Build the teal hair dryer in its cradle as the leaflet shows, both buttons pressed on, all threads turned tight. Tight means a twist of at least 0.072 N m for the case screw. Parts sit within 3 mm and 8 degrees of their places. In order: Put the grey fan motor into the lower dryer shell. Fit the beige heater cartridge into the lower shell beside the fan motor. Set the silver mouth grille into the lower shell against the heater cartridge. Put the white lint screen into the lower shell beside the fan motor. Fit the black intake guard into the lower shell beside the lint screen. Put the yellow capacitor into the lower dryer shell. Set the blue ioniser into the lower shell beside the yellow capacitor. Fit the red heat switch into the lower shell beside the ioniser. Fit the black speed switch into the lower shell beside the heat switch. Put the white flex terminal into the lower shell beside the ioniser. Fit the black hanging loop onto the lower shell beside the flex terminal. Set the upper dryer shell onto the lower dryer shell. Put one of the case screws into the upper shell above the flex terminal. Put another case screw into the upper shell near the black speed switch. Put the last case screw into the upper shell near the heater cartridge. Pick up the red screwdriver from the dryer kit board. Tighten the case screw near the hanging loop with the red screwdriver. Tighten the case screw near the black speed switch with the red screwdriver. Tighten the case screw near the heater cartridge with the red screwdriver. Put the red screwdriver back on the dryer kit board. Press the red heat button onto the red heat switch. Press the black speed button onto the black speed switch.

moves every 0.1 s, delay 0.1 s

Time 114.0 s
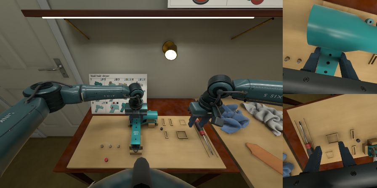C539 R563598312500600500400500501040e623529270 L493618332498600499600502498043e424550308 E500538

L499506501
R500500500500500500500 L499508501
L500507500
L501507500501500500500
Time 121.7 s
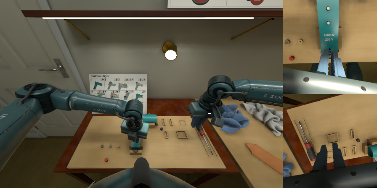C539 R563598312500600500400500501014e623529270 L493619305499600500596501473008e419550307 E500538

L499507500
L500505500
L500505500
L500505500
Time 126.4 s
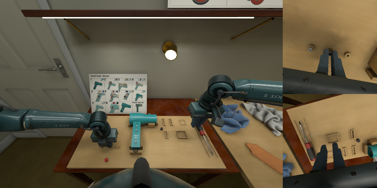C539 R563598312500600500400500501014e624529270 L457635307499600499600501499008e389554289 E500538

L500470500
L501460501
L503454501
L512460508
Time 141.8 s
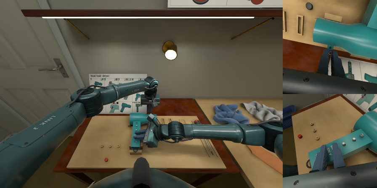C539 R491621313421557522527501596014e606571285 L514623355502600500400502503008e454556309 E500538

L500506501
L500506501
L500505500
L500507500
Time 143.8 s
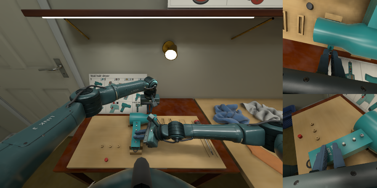C539 R491621313421557522527501596014e606571285 L514623355503600500400503503008e454556309 E500538

L500507500
L500507501
L500509501
hold
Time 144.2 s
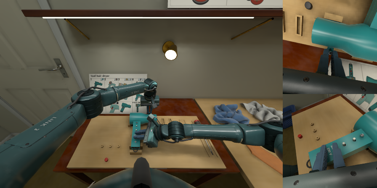C539 R492621313421557522527500596014e606571285 L514625355503600500400503503008e455557309 E500538

L500509500
hold
hold
L500504500
L500500500
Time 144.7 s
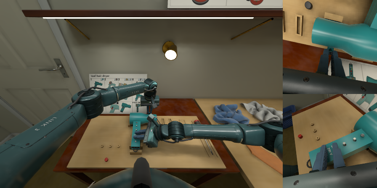C539 R492621313421557522527500596014e606571285 L514625355503600500400503503008e455557309 E500538

L500495500
L500491500
L500492500
hold
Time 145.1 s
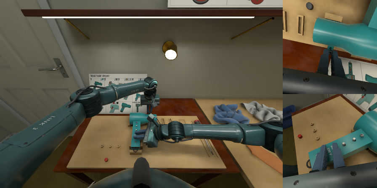C539 R491621313421557522527501596014e606571285 L514622355503600500400503503008e454556309 E500538

L500500500499500500500
hold
hold
R501501500 L500502500498500499500
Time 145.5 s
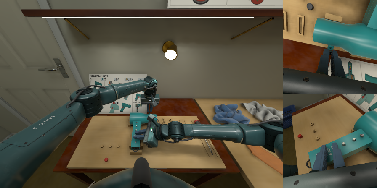C539 R491621313421557522527501596014e606571285 L514622355503600499400503503008e454555309 E500538

R501500500 L500504500496500498500
L501505499495500497500
L501504499496500497500
hold
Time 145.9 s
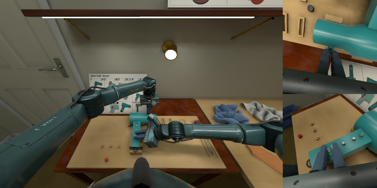C539 R492621313421558522527501596014e606571284 L514623355506600493400506502008e456557308 E500538

L500501500
hold
hold
L500501500
L500502500499500500500
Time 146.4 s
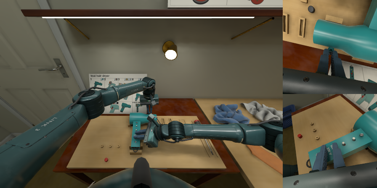C539 R492621313421558522527501596014e606571284 L514624354507599492400507502008e456557308 E500538

L500503500
L500504500
hold
L500502500
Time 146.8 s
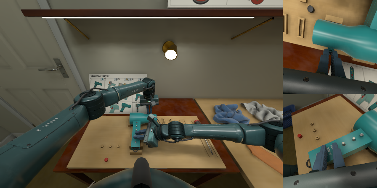C539 R492621313421558522527501596014e606571284 L514625354507599491400507502008e457558308 E500538

L500502500
L499503500
L499503500
L500503500
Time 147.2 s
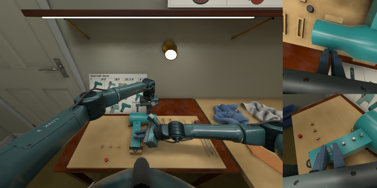C539 R492621313421558522527501596014e606571285 L514626354507599491400507502008e457558308 E500538

L500502500
hold
hold
L500501500
hold
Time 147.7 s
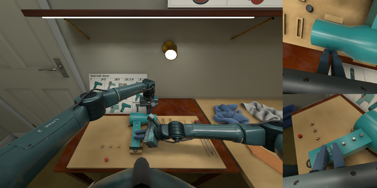C539 R492621313421558522527501596014e606571285 L514627354507599491400507502008e457559308 E500538

L500501500
hold
hold
R500492500500500500512 L500501500500500500510
R502484501499501499500 L500501500500500500505
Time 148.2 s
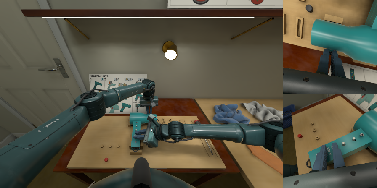C539 R492621313421558521527501596014e606571285 L514627354507599491400507502008e457559308 E500538

R511477503494504497500e508477503
R524476504488507494500e514466501 L500500500
R539484507485510492500e520465493 L500494500
R550496509483513490500 L500485499
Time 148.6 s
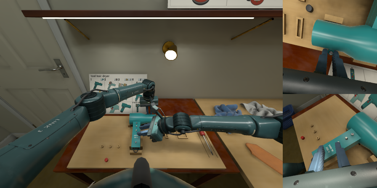C539 R499611315427565520535510593026e610562285 L514627354507599491400507502013e457559308 E500538

R555501509482514490500 L499472497501505497500
R555502509483515490500 L498464492502512494500
R553502510485515489500 L494463482503518491500
R552503509486515489500 L490467471505523489500
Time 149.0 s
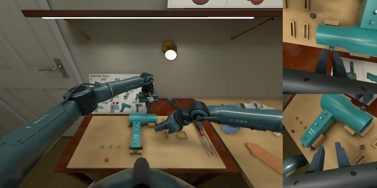C539 R523611318442580516557525578026e619552277 L514614352512599493402513515013e450554310 E500538

R553503509486516489500e511487485 L487470464506526488500
R556503510487517488500e510486486 L486472460507527487500
R557502510488518488500 L485472459509527487500
R557502510488518488500 L485472459510527487500
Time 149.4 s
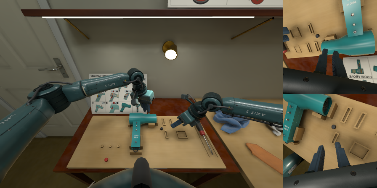C539 R547612322459591511578528556026e625546269 L508601336528596495419526552013e426551309 E500538

R557502510489519487500 L486472459511527487500
R557502510490519486500 L486473459512526487500
R557502510492520486500 L485473459513526488500e461497479
R556503510493520486500 L485473459514525488500
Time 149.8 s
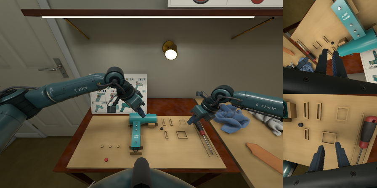C539 R571612326480598505594518528026e627544265 L501588318545589498452527583013e407552302 E500538

R550512509494519487500 L487476462514523489500
R541523507495517487500 L488482467513519491500
R525526504497511491500 L492493478509512494500
R509523502 L497504490504506497500
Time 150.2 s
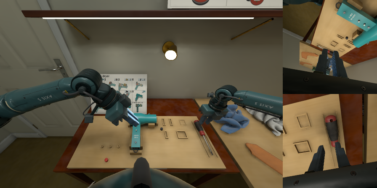C539 R592621330499600499600501499026e626545266 L495579303558581500484512598013e391552291 E500538

R502519501 L500506498
R500515500
R500509500
hold
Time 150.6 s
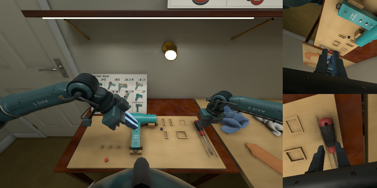C539 R592627330500600499600500499026e626547267 L495581302559581499486511598013e390553290 E500538

hold
R500500500500500500520
hold
hold
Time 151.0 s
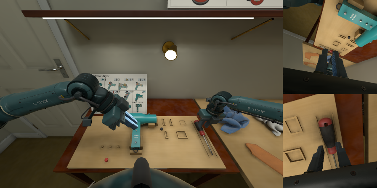C539 R592627330500600499600500499037e626547268 L495581302559581499486511598013e390553290 E500538

hold
hold
R500506500
R500513499
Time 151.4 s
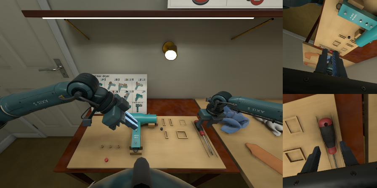C539 R592628330500600499600500499046e626547268 L495581302559581499486511598013e390553290 E500538

R500517499
R500518500
R499516501
R500511500
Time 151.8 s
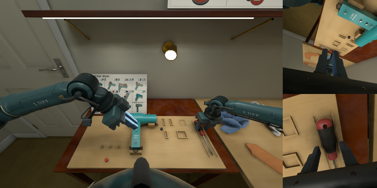C539 R592635329500600499600500499046e625549269 L495581302559581499486511598013e390553290 E500538

R500506500
hold
R500500500
hold
R500500500500500499460 L500500500500500499535
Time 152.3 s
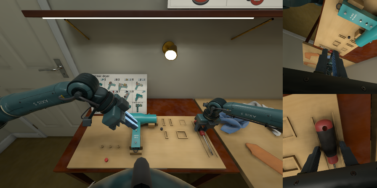C539 R592637330500600499600500499046e624551270 L495581302559581499486511598013e390553290 E500538

R500500500500500500460
R500500500500500500460
hold
hold
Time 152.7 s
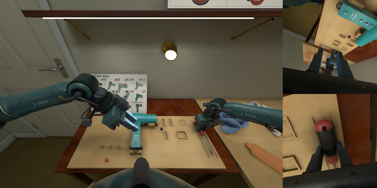C539 R592637330500600499600499499031e624551270 L495581302559580499486511598039e390553290 E500538

hold
R500499500
R500494500e501493500
R500487500e502492498
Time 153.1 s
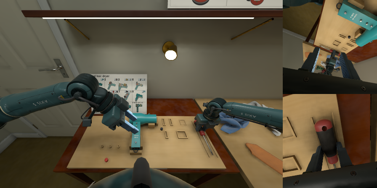C539 R592637330501600499600499499031e624551270 L495581302559580499486511598048e390553290 E500538

R500475500500499501500 L500500500
R499463499500497502500
R494455498500489506500
R487452496501481510500
